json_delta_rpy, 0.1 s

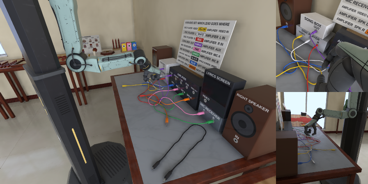R 470 -133 891, 10 30 -95, 95 -30 0, 9, tips 22 36 129, 23 77 131, 8 52 89, -14 49 80. Base. Camera -220 -746 1310, 59 65 -49, 71 -70 -6

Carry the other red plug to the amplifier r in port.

{"arm": {"position": {"x": -7.9, "y": -4.4, "z": -1.7}, "rotation": {"roll": -0.2, "pitch": 0.1, "yaw": 5.8}}}
